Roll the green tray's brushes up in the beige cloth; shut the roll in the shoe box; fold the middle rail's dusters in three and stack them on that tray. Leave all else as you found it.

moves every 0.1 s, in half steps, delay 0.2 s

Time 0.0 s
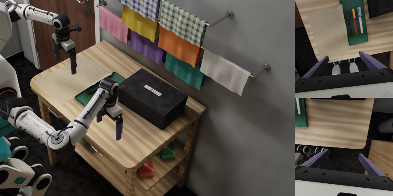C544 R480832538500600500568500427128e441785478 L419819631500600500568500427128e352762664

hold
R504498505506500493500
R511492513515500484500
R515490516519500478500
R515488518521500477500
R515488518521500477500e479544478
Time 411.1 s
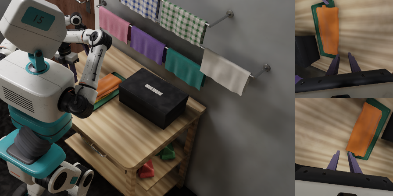C544 R425851637518597486581477447035e465754602 L453849679537591480425542551035e356798674

R518524491491510488503e496532517 L543526484498510501504
R517526489491510488500e501540519 L543528484498510501500
R516526492493510488500e501542519 L541528484498512501500
R516524492493510488500e500542517 L541528484498512501500
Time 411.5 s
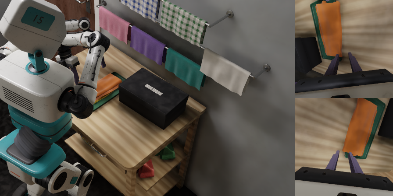C544 R429856635526594478574466442038e464761606 L462856676534591475429542556039e367800672

R516522492493510488500e501540515 L539526485499510503500
R511514494495506493500e502526510 L524516491
R503506497499502498503
L500500500
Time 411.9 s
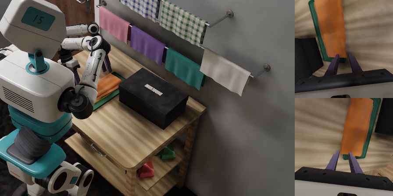C544 R432861633531591472568458440038e464769609 L470861673531591472433542561039e378802668

hold
hold
R500498500500500500503
hold
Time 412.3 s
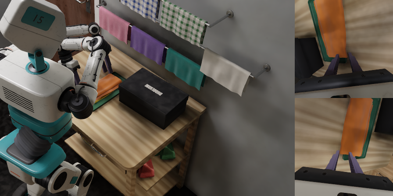C544 R432861633531591472567458439041e464769609 L470861673531591472432542561039e377802668

hold
hold
R500504500 L500502500
R502508499 L502506499
R502510499 L502510499
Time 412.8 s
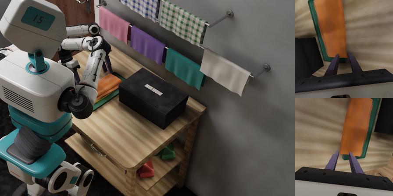C544 R432861633531591472567458439041e464769609 L470861673531591472432542561039e377802668

R501510497 L503510497
R501510497 L503510497497500499500
R503510497e508516503 L502510499
R504510499e510522505 L502510499
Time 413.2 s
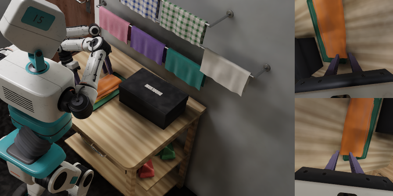C544 R432863633531591472567458439041e465770609 L470863672531591471433542560039e378803668

R502508499e510518503 L503510497
R501506497e505512502 L501508497
hold
hold
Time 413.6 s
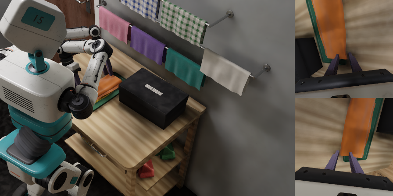C544 R433865632531591472567458439041e467774610 L471865672532590471433543560039e378804667

hold
R502500499498500501500 L504500499
R505500496 L507498497503500501500
R508500493 L509498495
R508500493 L508498493
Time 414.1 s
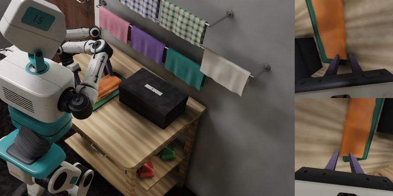C544 R433865632531591471567458440041e467774610 L471865672531591472433542560039e379804667

R507498495 L508500493
R507498495 L506500493
R505498496 L504498494
R503496497500500500497 L503496497
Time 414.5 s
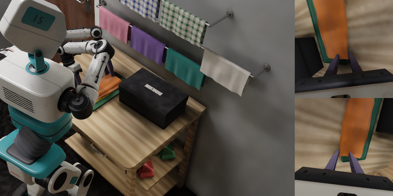C544 R435865630531591471568458440041e469773609 L473865670531591472432542561039e380804666

R503494497 L502494499
R505494496 L501494497
R503494497 L503494497
R503492497 L503492497
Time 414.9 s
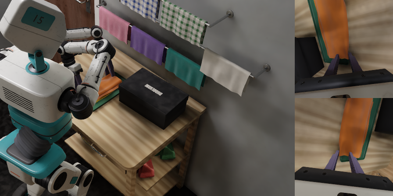C544 R436864630531591471568458440038e470772609 L473864670531591472432542561039e381803666

R503494497 L503494497
hold
hold
R500500500500500500503
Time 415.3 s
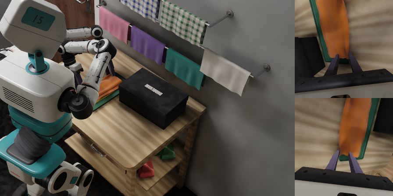C544 R436863629531591471568458440038e471771608 L474863669531591472432542561039e381803666

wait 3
R500500500500500500503
hold
hold
R498502501499500498487 L498500501499500498490
R499502503499500498476 L499502503499500498478
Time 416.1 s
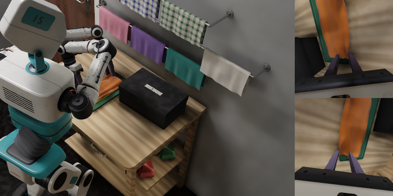C544 R436863629531591471568458440041e471771608 L474863669531591472432542561039e381803666

R497502503 L499502503
R497502503502500499467 L499502503500500500469
R495502504 L497502503
R495502504500500500478 L495504504500500500495
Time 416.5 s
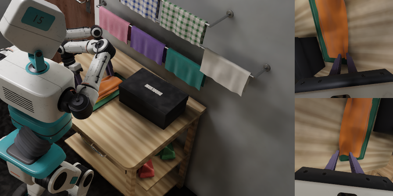C544 R436863630532590471567457439022e470772609 L474863669532590472433543561005e380803666

R495504504 L495504504
R493504505 L495504504
R496502506 L495504504
R497502503
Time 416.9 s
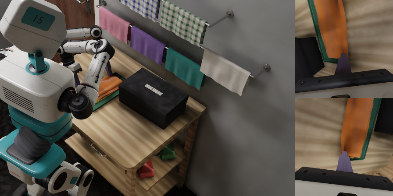C544 R435864631532590471567457440000e469773609 L473864670532590472433543561000e379804667

hold
L500500500
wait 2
R500494500 L502494499
R502488499 L503488497
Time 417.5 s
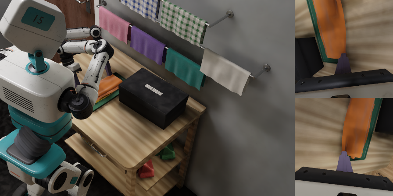C544 R434864631532590471567457440000e468773609 L472864671532590472433543561000e379804667

R502482499 L503480497
R503480497 L503480497
R501486497 L502486499
hold
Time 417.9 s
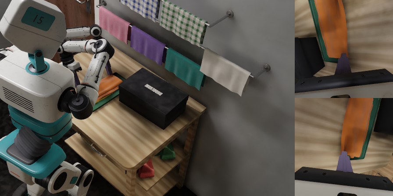C544 R434861631532590472567457439000e469771609 L473861670532590472433543561000e380802667

hold
hold
R501498502501500502519 L494492502497500497510
R501494504501500502540 L488484507493500494513
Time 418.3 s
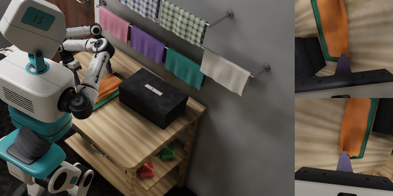C544 R434860631532590471567457439000e469771608 L473860670532590472433543561000e380802667

R500494504501500502540 L484484508493500492500
R497498503500500500540 L483488506493500492517e468500512
R499502503500500500540 L482492504490500491500
R500506500500500500528 L480494503490500491504
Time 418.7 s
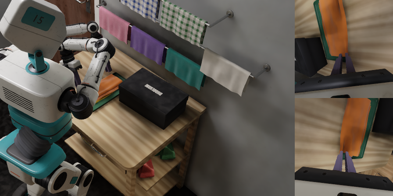C544 R434859631531591472568458439032e470771608 L470857672537587467435549558017e374803669

R500510500 L477496502489500489500
R500512500 L477496500489502489504
R502514499 L475496501489502489500
R503516497 L473498497489500489503
